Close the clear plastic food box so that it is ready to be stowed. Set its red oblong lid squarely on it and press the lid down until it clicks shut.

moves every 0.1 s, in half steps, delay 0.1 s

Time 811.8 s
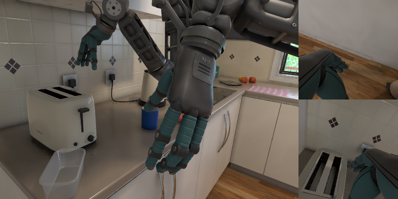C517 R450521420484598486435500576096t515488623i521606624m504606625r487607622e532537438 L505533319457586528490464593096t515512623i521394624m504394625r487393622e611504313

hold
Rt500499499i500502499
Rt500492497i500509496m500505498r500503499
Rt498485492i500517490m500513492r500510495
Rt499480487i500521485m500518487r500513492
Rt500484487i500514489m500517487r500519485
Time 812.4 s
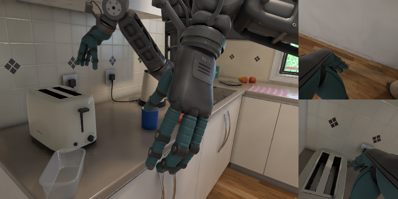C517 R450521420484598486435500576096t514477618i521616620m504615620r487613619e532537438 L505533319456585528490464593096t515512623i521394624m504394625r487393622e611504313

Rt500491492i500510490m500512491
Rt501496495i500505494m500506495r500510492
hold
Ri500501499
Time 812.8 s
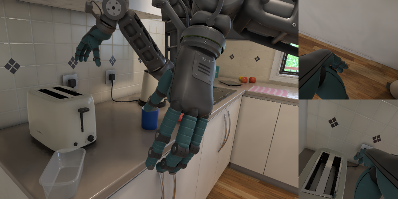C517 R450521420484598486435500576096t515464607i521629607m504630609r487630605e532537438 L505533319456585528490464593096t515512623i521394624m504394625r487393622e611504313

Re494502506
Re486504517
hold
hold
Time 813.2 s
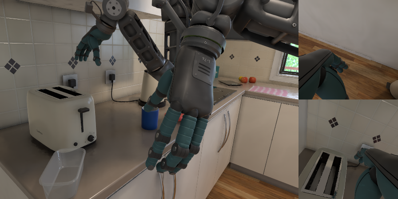C517 R450521420484598486435500576096t515464606i521630607m504630608r487631605e530537441 L505533319456585528490464593096t515512623i521394624m504394625r487393622e611504313

hold
hold
hold
B495500500
B485500500
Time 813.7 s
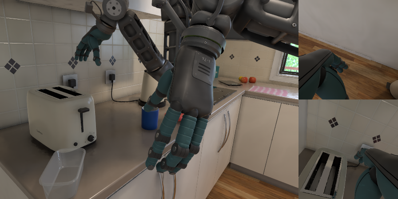C517 R450521420484598486435500576096t515464606i521630607m504630608r487631605e531537441 L505533319456585528490464593096t515512623i521394624m504394625r487393622e611504313

B473500500
B462500500
B453500500
B446500499
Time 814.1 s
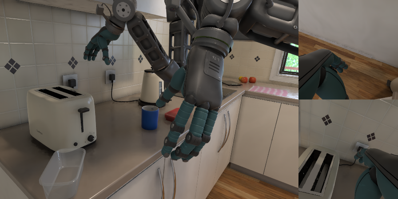C517 R459521432484598486435500576096t515464606i521630607m504630608r487631605e540537452 L514533330457586528490464593096t515512623i521394624m504394625r487393622e620504325

B439500499
B434500499
B431500500
B431500500
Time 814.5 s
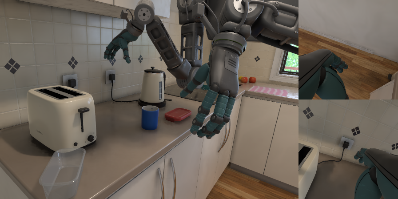C517 R475521454484598486435500576096t515464606i521630607m504630608r487631605e556537474 L531533352457586528490464593096t515512623i521394624m504394625r487393622e636504346

B432500500
B434500499
B438499499
B444499500
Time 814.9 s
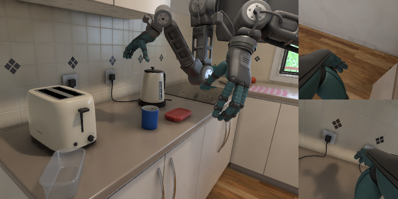C517 R493521476484598486436500576096t515464606i521630607m504630608r487631605e573537496 L548533375457586528491464593096t515512623i521394624m504394625r487393622e653504368

B452500500
B461500500
B471500500
B481500500
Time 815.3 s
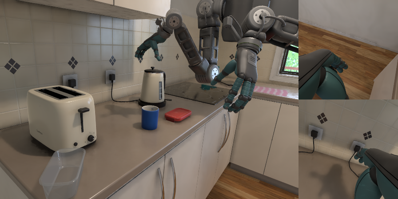C517 R503521490484598486436500576096t515464606i521630607m504630608r487631605e584537510 L558533389457585528491464593096t515512623i521394624m504394625r487393622e664504382

hold
hold
hold
hold
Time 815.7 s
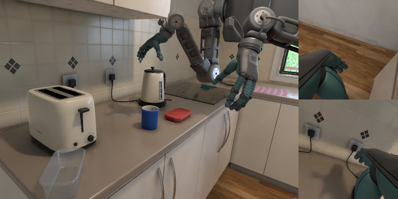C517 R504521491484598486436500576096t515464606i521630607m504630608r487631605e585537511 L559533390457585528491464593096t515512623i521394624m504394625r487393622e665504383

hold
hold
R499504496502504507500t500504504i500493505m500494505r500493506e499504523
R498510493505506516500t500512510i500487510m500488510r500487510e497506549
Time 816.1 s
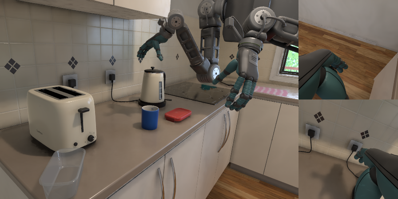C517 R504521491482598487436499577096t515464607i521628608m504629609r487630606e585537513 L559533390457586528491464593096t515512623i521394624m504394625r487393622e665504383

R500518487509508526500i500488509m500488509r500487510e503506570
R505528485509508532500t500509507i500490508m500489508r500494504e507504584
R519548481506502535500t500506504i500496503m500495504r500495503e515496607
R535566482502496534500t500504502i500497502m500497502e531488616
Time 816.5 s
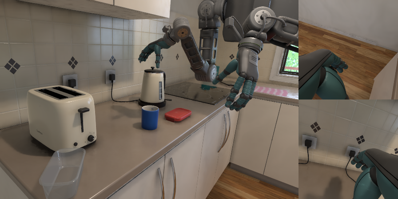C517 R505527488461592494442481579096t515477618i521615619m504615620r487617615e586538531 L559533390457585528491464593096t515512623i521394624m504394625r487393622e665504383

R550580486497492530500t500501501i500497501r500497502e551476612
R561586492492488525500t500506502i500490504m500494502e560466603
R567586500490486518500t500497498i500500501m500499500e537460604
R569582507490486512500t500503500i500500501m500499500e504458602
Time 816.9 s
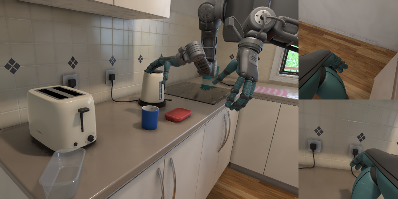C517 R516544486446583487441473576096t515481619i521609622m504611622r487614617e596531553 L559533390457586529491464593096t515512623i521394624m504394625r487393622e665504383

R569578513489486507500t500499499i500504498m500503499e478458596
R572576518489486503500t502500501e485456581
R574574525490488499500t500499500e504456568
R575570528489488496500
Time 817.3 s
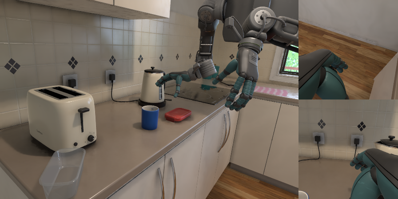C517 R531560489445580476434476571096t516480619i521613620m504614621r487614617e595522571 L559533390457585528491464593096t515512623i521394624m504394625r487393622e665504383

R576566532489488494500
R575564536489488494500
R565554533491490495500
R554544528494494494500
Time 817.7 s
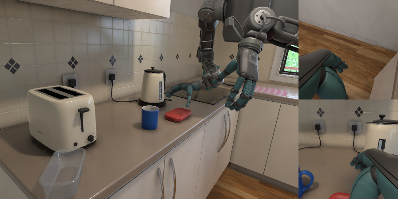C517 R547573496449579466428483567096t515481619i521613620m504614621r487614617e598513581 L559533390457585529491464593096t515512623i521394624m504394625r487393622e665504383

R531524514
R511508506499498497500
hold
R498500499
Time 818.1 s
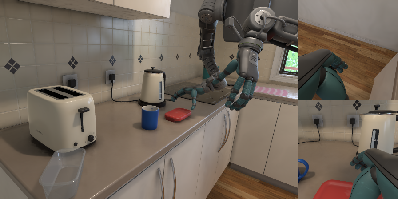C517 R551576498452580463427486566096t515481619i521613620m504614621r487614617e599511583 L559533390457585528491464593096t515512623i521394624m504394625r487393622e665504383

R498504499i500501500r500499501e492504498
R492522500t500505502i500498501m500499501e489510494
R485540500t500501500i501500500m500501500e488514490
R488550498t500505502i500497501m500498500r500499500
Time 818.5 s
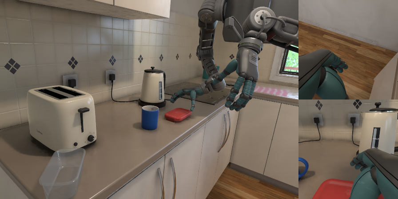C517 R550581497452580464427486566096t515483620i521612620m504614621r488613618e597513581 L559533390457586528491464593096t515512623i521394624m504394625r487393622e665504383

R490550497t500501502i500496503m500495503r500494503
R493544496t500501502i500497502
R495532496t500503502i500495503m500496503
R499518497t500505502m500499500r500498501
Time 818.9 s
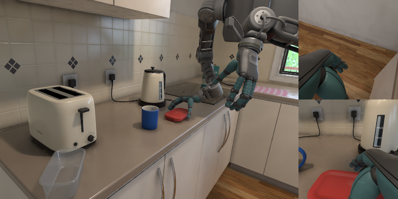C517 R548590497452580464427486566096t515485622i521609623m504609624r488608621e596516578 L559533390457586528491464593096t515512623i521394624m504394625r487393622e665504383

Rt500511503i500493502m500498500
Rt500501501i500499501m500498501
Ri500496501m500495501
Rt500496499i500502500m500489501
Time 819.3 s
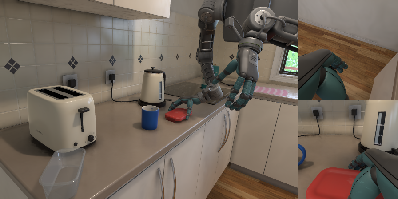C517 R548591496452580464427486566096t515489623i521604624m504606625r488607621e596517577 L559533390457585528491464593096t515512623i521394624m504394625r487393622e665504383

Rt500510502i500500501m500498501
Rt500519503i500496502m500499501r500499500
Rt500525503i499490503m500497501r500498501
Ri499490503m500491501r500496501
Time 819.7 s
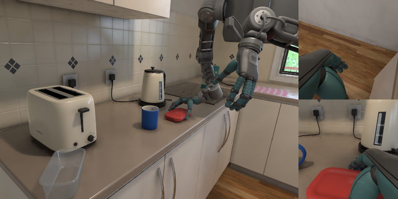C517 R548591496452580464427486566094t516496625i521604625m504605626r488608621e596517577 L559533390457585528491464593096t515512623i521394624m504394625r487393622e665504383

Rt499518501
Rt498518501r500495501
Rm501491500r500494502
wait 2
R500478500
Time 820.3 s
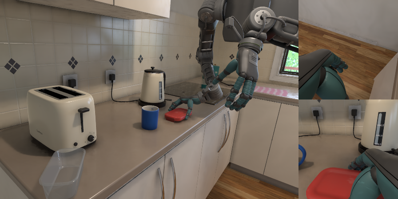C517 R548591497452580464427486566093t516495624i521603625m503603625r487606622e596517577 L559533390457585528491464593096t515512623i521394624m504394625r487393622e665504383

R500452500
R500426500t498519502i500492502r501496501e499478525
R500412500499500502500e498474527
R500404500e500474525
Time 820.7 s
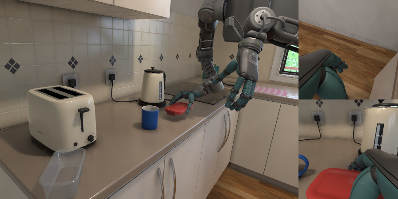C517 R548577497452580464427486566093t515494624i521602625m503603625r488605622e596512582 L559533390457585528491464593096t515512623i521394624m504394625r487393622e665504383

R500408500e504476522
R501422498e503480518
R501440498e503486511
R500466500
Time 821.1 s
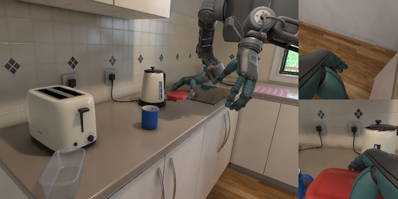C517 R548560497452579464427486566093t515494624i521602625m504603625r488605622e597508586 L559533390457585528491464593096t515512623i521394624m504394625r487393622e665504383

hold
hold
hold
hold
hold
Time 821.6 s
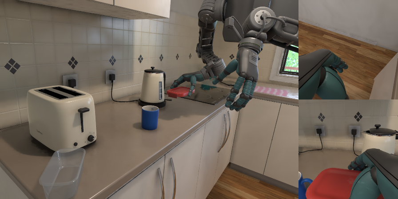C517 R548559497451579463427486566093t515494624i521602625m504603625r488605622e597508586 L559533390457585528491464593096t515512623i521394624m504394625r487393622e665504383

R501500498
hold
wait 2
B503500500
B510500500
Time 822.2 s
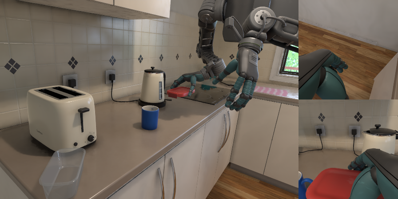C517 R548559496451579464427486566093t515494624i521602625m504603625r488605622e597508585 L559533390457586528491464593096t515512623i521394624m504394625r487393622e665504383

B520500500
R497500497 B530500500
B540500500
B549501500
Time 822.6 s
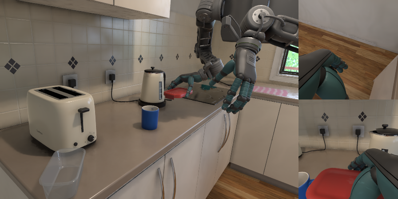C517 R541559487451579463427486566093t515494624i521602625m504603625r488605622e590508576 L552533381457585528491464593096t515512623i521394624m504394625r487393622e658504374

B557501499
B562500499
B566500500
B569500500
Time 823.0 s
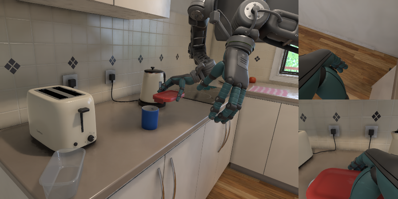C517 R525559467451579464427485567093t515494624i521602625m504603625r488605622e575508556 L536533361457585529491464593096t515512623i521394624m504394625r487393622e642504354

B570500500
B570501499
Rt497519502m502492501r499496501 B567501500
B563500500
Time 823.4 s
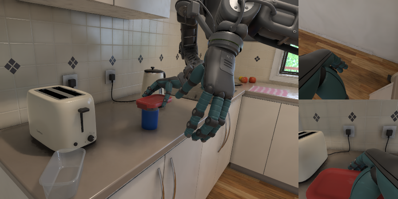C517 R508559444451579463427486567093t515494624i521602625m504603626r488605622e557508533 L518533337457586528491464593096t515512623i521394624m504394625r487393622e624504330

B558500500
B551501499
B543500500
Rt500519502 B534500500
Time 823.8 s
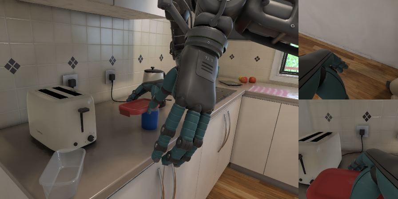C517 R494559426451579464427486567093t514494624i521602625m504603626r487605622e543508515 L505533319457586528491464593096t515512623i521394624m504394625r487393622e610504313

B524500500
B513500500
hold
hold
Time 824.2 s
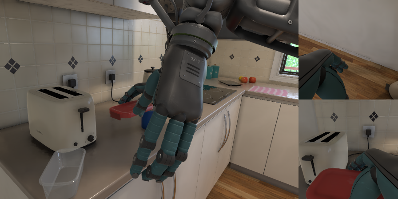C517 R490559421451579464427485567093t515494624i521602625m504603626r487605622e539508510 L500533314457585529491464593096t515512623i521394624m504394625r487393622e606504308

hold
hold
hold
R493504475502492501500
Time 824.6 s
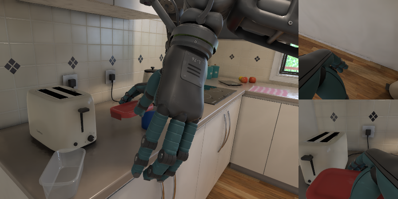C517 R490559421451579464427486567093t515494624i521602625m504603626r487605622e539508510 L501533315457586529491464593096t515512623i521394624m504394625r487393622e607504308

R487508448504482501500
R480512423506474502500
R476514409508468502500
R472514401508464502500e452552452
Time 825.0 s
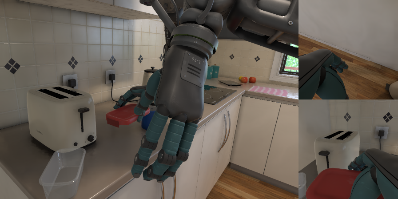C517 R486561407457580459417482552093t515494624i521602625m504603626r487605622e535517503 L501533315457586528491464593096t515512623i521394624m504394625r487393622e606504308

R468512402508464502500e446546452
R464510409508464502500e444538453
R460508412508464502500e442532457
R457506417507464504500e437524459
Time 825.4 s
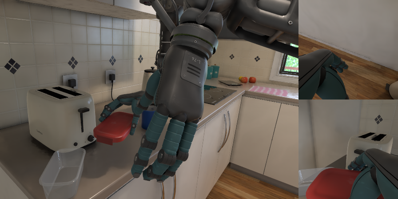C517 R479564387466582454407478528093t515494624i521602625m504603626r487605622e523526493 L501533315457586528491464593096t515512623i521394624m504394625r487393622e606504308

R452502420507464504500e432518462
R444502424507466504500t501519502i499493502m500492501r501495501e428512463
R437502428505468504500e426508462
R431506432505472504500e430504463
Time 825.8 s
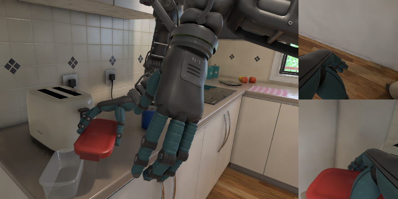C517 R468565370476584451404473503093t516494624i521602625m504603626r488604622e508529485 L501533315457586528491464593096t515512623i521394624m504394625r487393622e606504308

R429508440503478503500e437502461
R437510455502488501500e452500466
R447510469500494500500t498519502
R469508484
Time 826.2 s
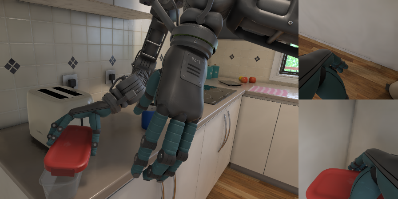C517 R455567360480584450404472492093t516494624i521602626m503603626r488604622e498529478 L501533315457585528491464593096t515512623i521394624m504394625r487393622e606504308

hold
hold
hold
hold
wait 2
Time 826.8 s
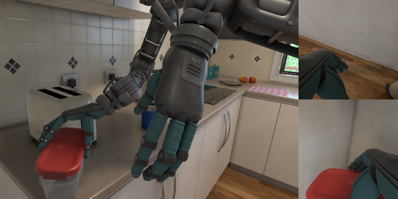C517 R453567359480584450404472492093t516494624i521602626m503603626r488604622e497529477 L501533315457585529491464593096t515512623i521394624m504394625r487393622e606504308

R501500503t497519502m502492500
hold
hold
R500498500
hold
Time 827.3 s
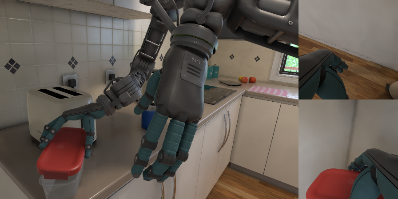C517 R453567360480584450404472492093t514494624i521602626m504603626r488604622e497529477 L501533315457585529491464593096t515512623i521394624m504394625r487393622e606504308

R502508501499498502500
R501522503497496503500
R501532503497496503500
R499532502
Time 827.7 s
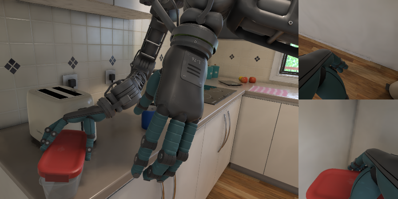C517 R454571360479583448405470490093t514494624i521602626m504602626r488604622e498529478 L501533315457585529491464593096t515512623i521394624m504394625r487393622e606504308

R500528500
R499522502t500519502r500495501
R497516503
R491508508
